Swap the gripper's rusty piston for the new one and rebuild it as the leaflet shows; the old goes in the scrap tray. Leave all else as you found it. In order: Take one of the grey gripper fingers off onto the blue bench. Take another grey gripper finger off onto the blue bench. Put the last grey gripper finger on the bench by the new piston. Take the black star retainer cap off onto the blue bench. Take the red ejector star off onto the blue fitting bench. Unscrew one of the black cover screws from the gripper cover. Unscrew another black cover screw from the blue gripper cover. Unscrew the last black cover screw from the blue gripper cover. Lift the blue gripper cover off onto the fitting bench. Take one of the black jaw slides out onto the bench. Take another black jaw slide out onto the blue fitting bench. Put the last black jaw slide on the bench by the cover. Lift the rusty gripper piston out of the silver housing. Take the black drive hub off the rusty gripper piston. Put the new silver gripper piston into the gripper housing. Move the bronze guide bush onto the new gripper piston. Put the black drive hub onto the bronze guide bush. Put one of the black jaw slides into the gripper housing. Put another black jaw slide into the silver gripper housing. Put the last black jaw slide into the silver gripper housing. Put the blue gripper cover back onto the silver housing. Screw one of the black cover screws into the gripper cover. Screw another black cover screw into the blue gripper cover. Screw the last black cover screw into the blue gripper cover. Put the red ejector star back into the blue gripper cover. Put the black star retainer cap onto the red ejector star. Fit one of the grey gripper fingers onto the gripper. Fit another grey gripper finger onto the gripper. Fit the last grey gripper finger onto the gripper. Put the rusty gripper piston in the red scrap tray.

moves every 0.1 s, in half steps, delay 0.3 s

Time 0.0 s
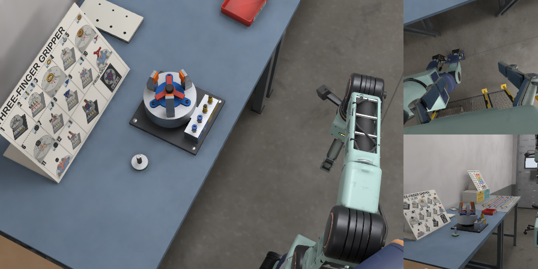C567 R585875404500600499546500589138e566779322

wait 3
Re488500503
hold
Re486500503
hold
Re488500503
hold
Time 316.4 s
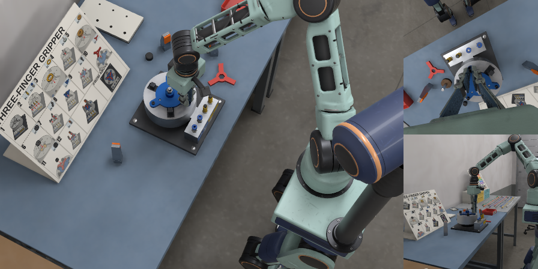C567 R492928460500600499440499420008e565809463

R500500500502604500500
R498500498502608498500e478476467
R498500500500608498500
R500500500500606500500
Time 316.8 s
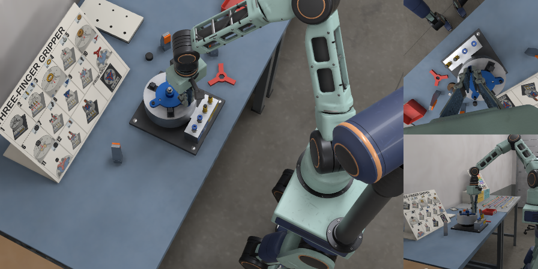C567 R492928460500600499418499443008e563806460

R500500500502608500500
R498500498502608500500
R498500500500608500500
R498500500500608500500
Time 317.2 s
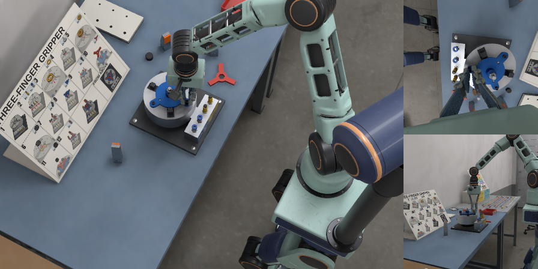C567 R492928460500600499402501520008e559801453

R498500500500606500500
R498500500500606498500
R498500500500608498500
R498500500502608500500e484492475
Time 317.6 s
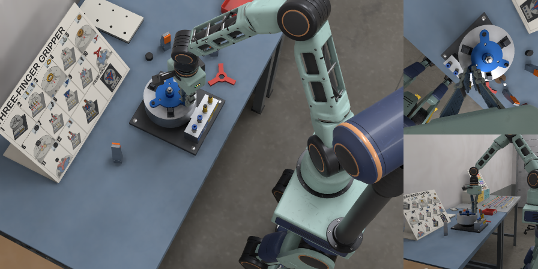C567 R492928460500600499447501585008e554798445

R498500500502606500500
R498500500500606500500
R498500500500608500500
R498500500502606500500
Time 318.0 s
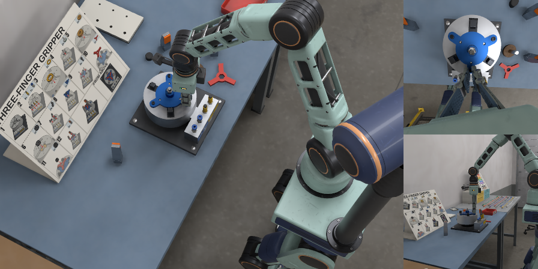C567 R492928460501600499525500597008e550795439

R498500500502608500500
R498500500500608500500
R498500500500606500500
R498500500500606500500
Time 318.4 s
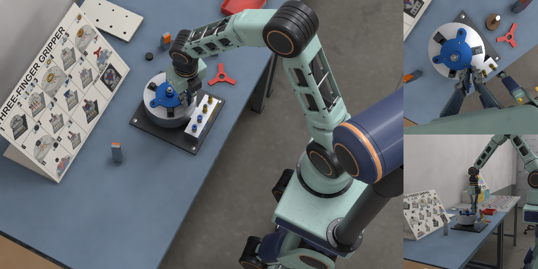C567 R493929460501600499587500550008e546794433

R500500500502608500500
R500500500502606500500
R500500500500608498500
R498500500500600498515e485502483
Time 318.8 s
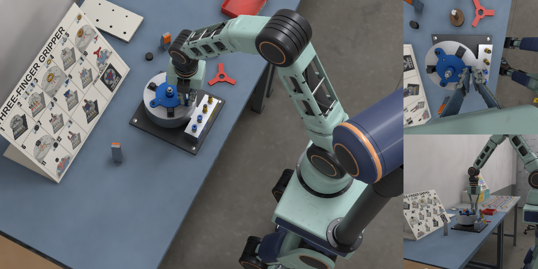C567 R493929460501600499596499472008e542794428

R498500500502562500508
R500500500502522500500
hold
R502502500500492500500
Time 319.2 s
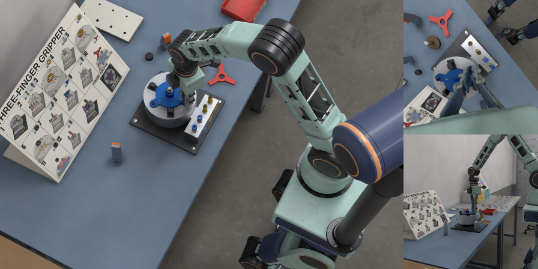C567 R493929460501600499548499412009e539794423

R500502500500454500500
R500500500500414500500
R500498500498396500500
R502500500498394500500
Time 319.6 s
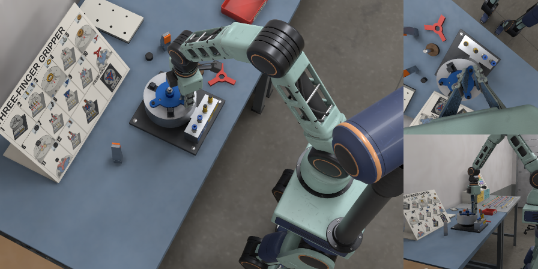C567 R492929460501600500541500409016e538794422

R500500500500392500500
R500500500500392500500
R500500500500392500500
R500500500498394500500e520504531
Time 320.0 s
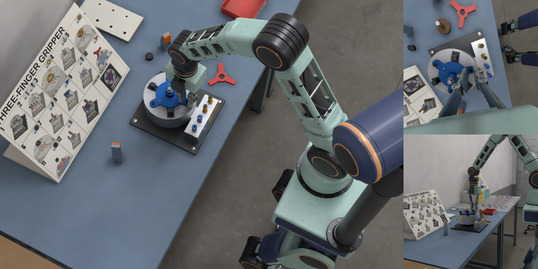C567 R493929460501600500590499457016e542794427

R500500500498392500500
R500500502500392502500
R500500500500394502500
R500500498500394500500
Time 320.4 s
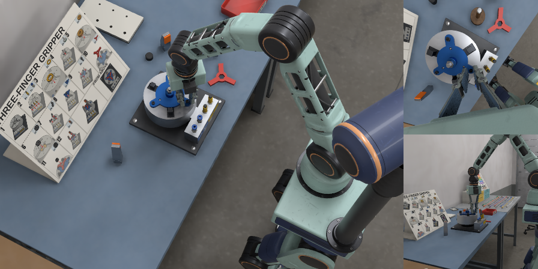C567 R492929460501600500593499536016e545794432

R500500500500392500500e518508533
R500502500500392500500
R500502500500394500500
R500500498498394500500
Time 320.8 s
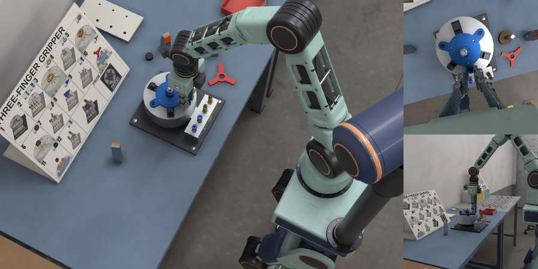C567 R492928460500600500539500592016e549795437

R500500500500394500500
R500500502500392500500
R500500500500392500500e523520537
R500500500500394500500
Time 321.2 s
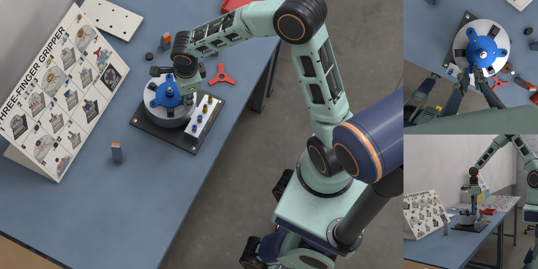C567 R492929460500600499460501592016e553797444

R500500500500392500500
R500500500500392500500
R500500500498392500500
R500500500498394500500
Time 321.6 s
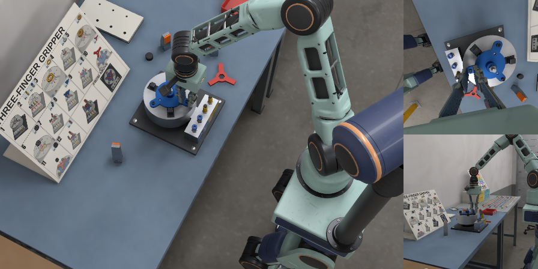C567 R492929460500600500407500536016e558800451

R500500500500392500500e523530539
R500502500500398500500
R500502500500436500500
hold
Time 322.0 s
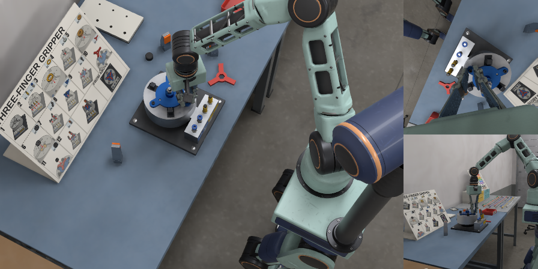C567 R492928460500600499410500457016e562805458

hold
hold
R500500500500500500484
hold
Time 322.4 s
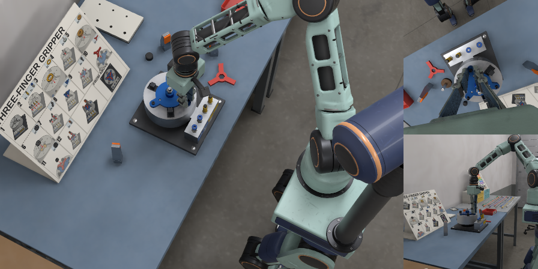C567 R492928460501600500440500420016e564809463

hold
hold
R500500500500508500500
R500500500500544500500
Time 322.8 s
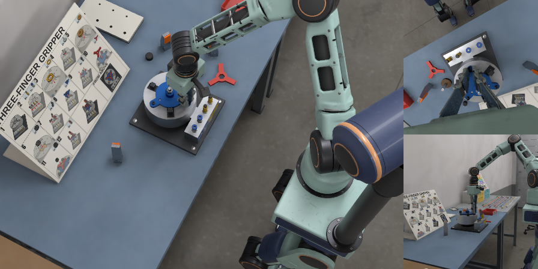C567 R492929460501600500440500420009e564809463

R500500500500584500500
R500500500500604500500
R500500498500608500500
R500500498500606500500
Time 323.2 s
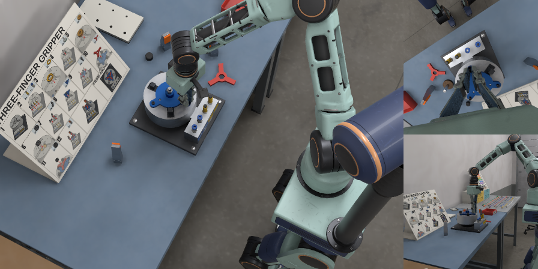C567 R492929460500600499430500429008e564808462

R500500498502606500500e480480467
R498500498500608498500
R498500498500608498500
R498500498500608500500
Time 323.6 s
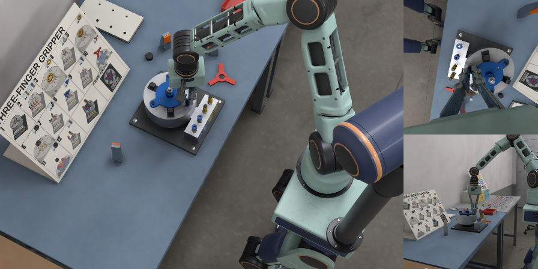C567 R492929460500600499400500500008e560802454

R498500498502608500500
R498500498500606500500
R498500500500606500500
R498500500500606500500
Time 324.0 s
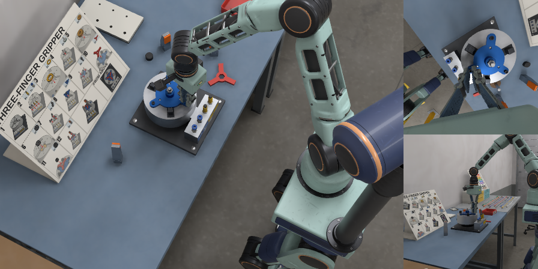C567 R492929460500600499431501572008e555799447

R498500500500608500500
R498500500500608500500
R498500500500608500500
R498500500500606500500e485496479
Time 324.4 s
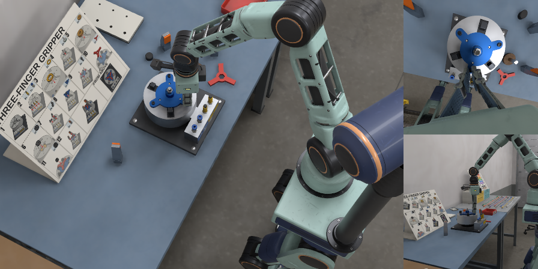C567 R493929460500600499504501600008e551796440

R498500500500606498500
R498500500500608498500
R498500500502608500500
R498500500502606500500
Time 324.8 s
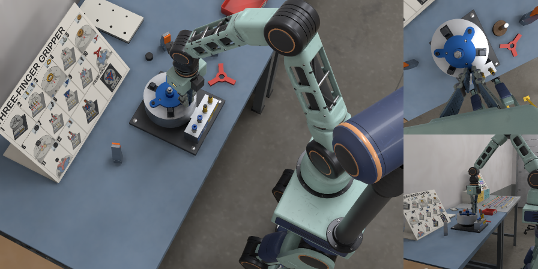C567 R493929460500600499575500566008e547794435

R498500500500606500500
R500500500500608500500
R500500500502608500500
R500500500502608500500
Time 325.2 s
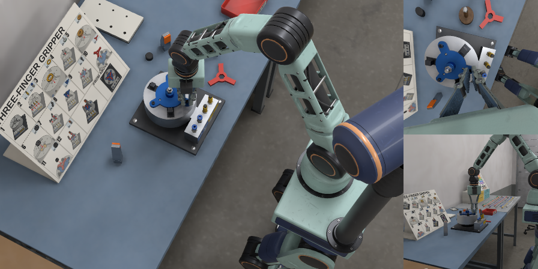C567 R493929460501600499600499492008e543794429

R500500500500600500514e487502481
R500500500500564500508
hold
hold
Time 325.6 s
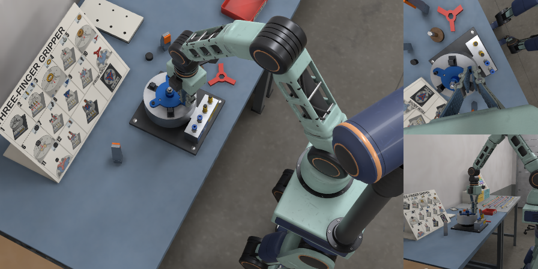C567 R493929460500600500563500423008e539794423

R500500500500492498500
R500500500500454498500
R500502500500414500500
R500500500500396502500
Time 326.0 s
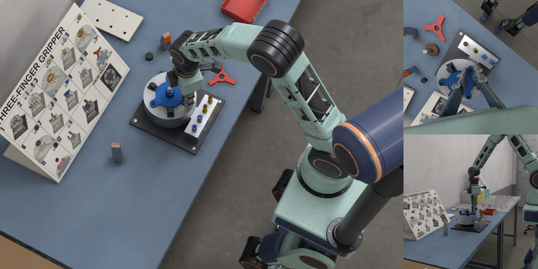C567 R493929460500600500539500408016e538794422

R500500500500392500500
R500500500500394500500
R500500500498394500500e522502533
R500500500498392500500
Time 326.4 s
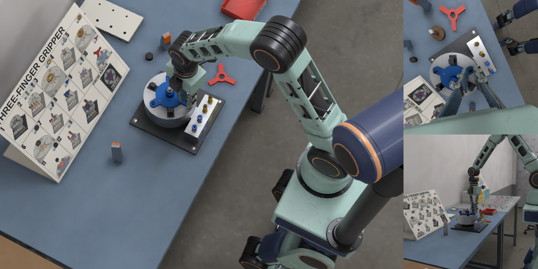C567 R492929460501600500580499440016e540794425

R500500502500390500500
R500500500500392500500
R500500500500394500500
R500500500500394502500
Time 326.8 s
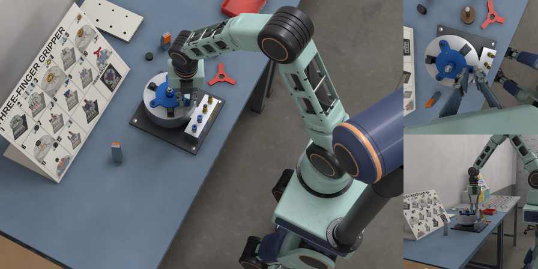C567 R492929460501600499599499516016e544794431

R500500500498392500500
R500500500500394500500e520508535
R500500500500394500500
R500500500500394500500
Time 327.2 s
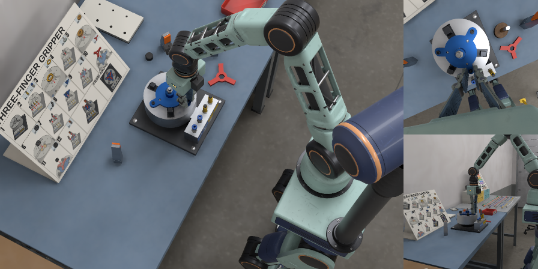C567 R492929460500600500556500583016e548795436

R500500500500392500500
R500500500500394500500
R500500500498392500500
R500502500498392500500
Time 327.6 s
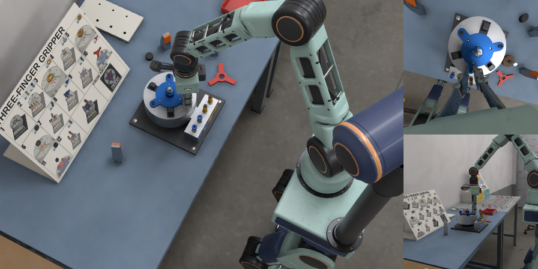C567 R492929460500600500480500598016e552796443

R500500500500392500500e525520536
R500500500500392500500
R500500500500394500500
R500500500500392500500
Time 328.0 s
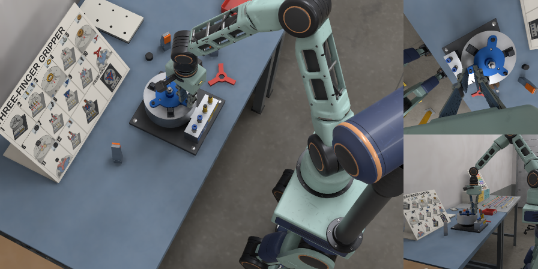C567 R492929460500600499415501553016e556799449

R500500500500392500500
R500502500498394500500
R500502500498402500500
R500500500500438502500e516520523
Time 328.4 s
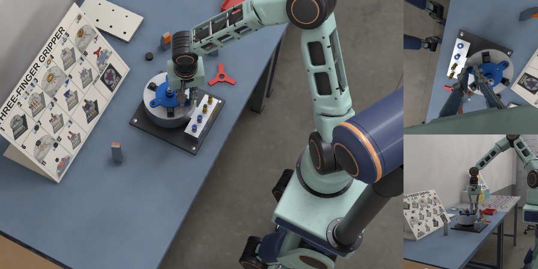C567 R492929460501600500403500475016e561804457

hold
hold
hold
hold
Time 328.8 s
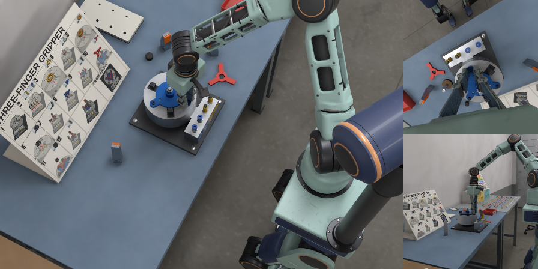C567 R492929460500600499439500421016e565809463

R500502500500500500484
hold
hold
hold
R500500500500508500500
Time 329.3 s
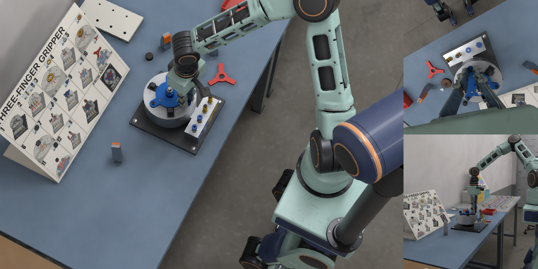C567 R492929460500600500440500420014e565809464

R500500500500544500500
R500500500500584500500
R500500498500602500500
R500500498500606498500
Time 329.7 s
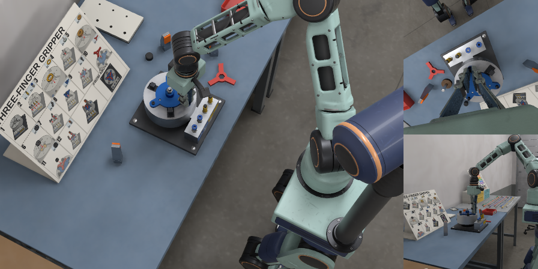C567 R492929460500600500435500424008e565809463

R500500498500606498500
R498500498500604500500
R498500498500606500500e482482469
R498500498500606500500
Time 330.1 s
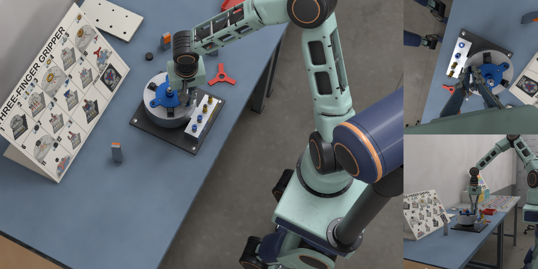C567 R492929460500600499401500489008e561804457

R498500498500606500500
R498500498500606500500
R498500498500604498500
R498500498500606498500
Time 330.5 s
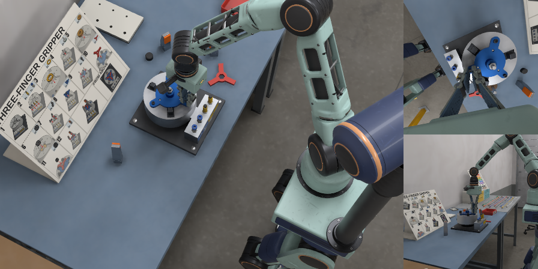C567 R492929460500600499423501564008e556800450

R498500498502606500500
R498500500502606500500
R498500500500608500500e485494479
R498500500500604500500
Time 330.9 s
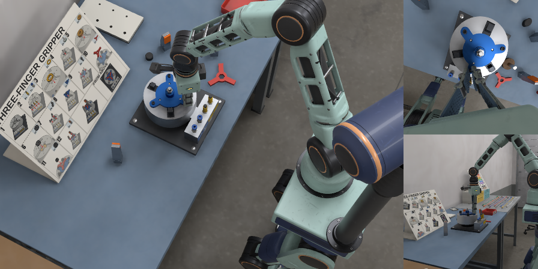C567 R493929460501600499491501600008e552797442

R498500500500606500500
R498500500500606500500
R498500500502606500500
R498500500502598500500
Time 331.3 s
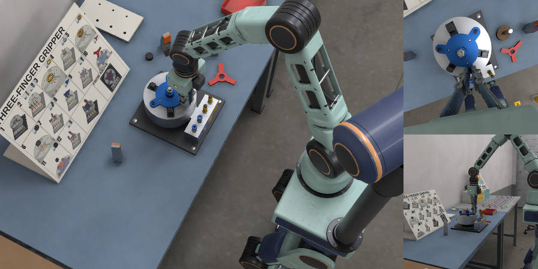C567 R493929460501600499565500576008e548795437

R498500500500562500500
R498500500500524500500
hold
hold
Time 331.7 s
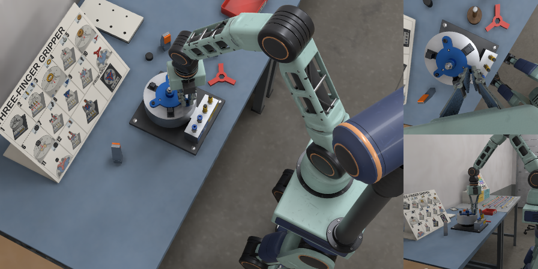C567 R493929460501600500599499513008e544794431

R498500500500536500500
R498500500500576500500
R498500500502592500500
R498500500502596500500
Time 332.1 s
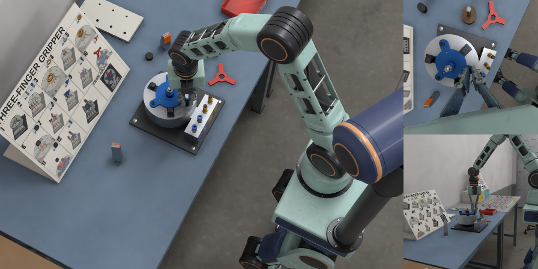C567 R493929460501600499600499505008e543794430

R500500500500594500500
R500500500500588500500e491500487
R500500500500474500500
hold
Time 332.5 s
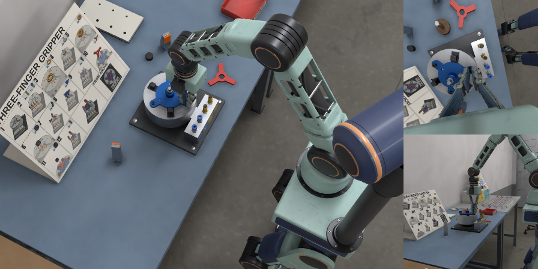C567 R493929460501600500581499441008e540794426

R500500502500474500500
hold
hold
R502500504500540500500
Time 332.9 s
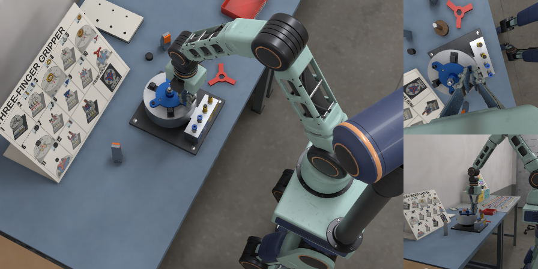C567 R492929460501600500582499443008e541794426

R502502504502578500500
R500500500500492500500
hold
hold
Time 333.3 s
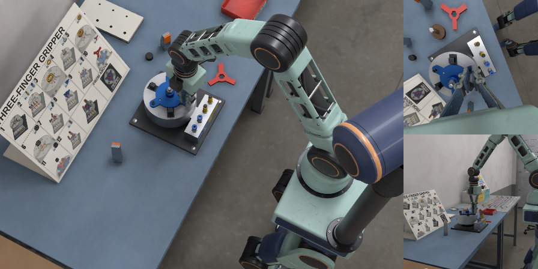C567 R492929460501600499570499429009e540794425

hold
hold
R500500500502530500500
R500500502502554500500
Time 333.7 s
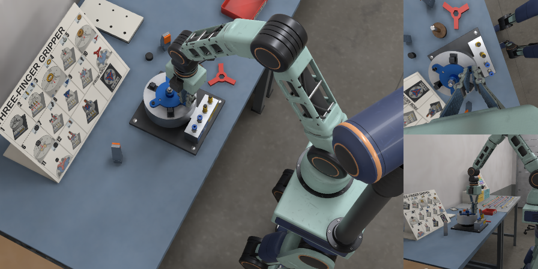C567 R492929460501600499578499438008e540794425

R500500502500542500500
hold
hold
R500500500502500500514
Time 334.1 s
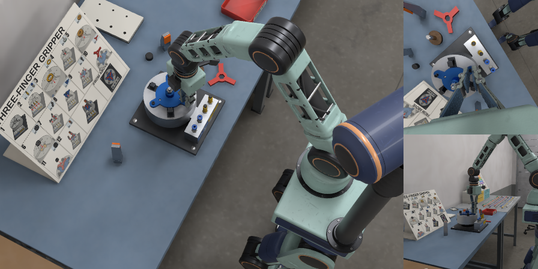C567 R493929460501600500562499421009e539794424

R500500500502500500507
hold
R500502500
R500498500
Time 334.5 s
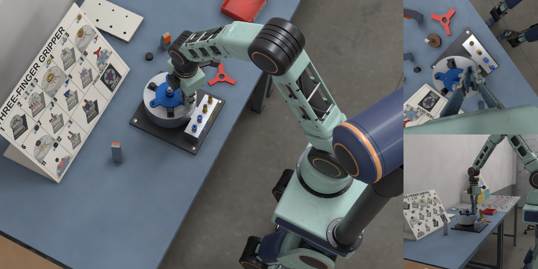C567 R492929460501600500559500420011e539794423

R500480500500498500500
R498460502500496500509
R495448508500488500500
R487448519500478500500
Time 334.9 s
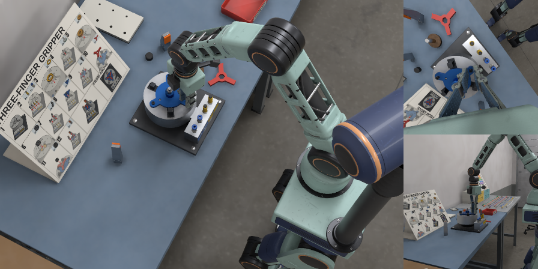C567 R492928460501600500559500420016e539794423

R473464542500472500500
R460486563500468500500
R455512573498466498500
R457528571500468500500
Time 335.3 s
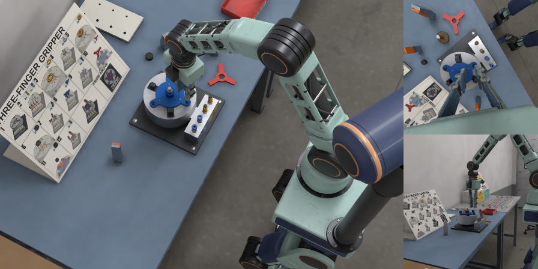C567 R490918463500600501569500427025e543791421

R467536552500474500500
R480538529502482502500
R491536513502490502500e490520523
R496530504502490502500
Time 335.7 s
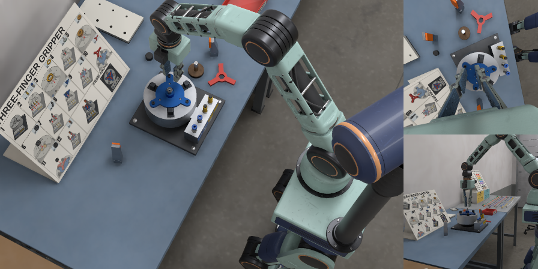C567 R481921478501600500584499445025e536798431

R500516500500456502500
R500506498500416500500
R500500500500396500500
R500500500500392500500
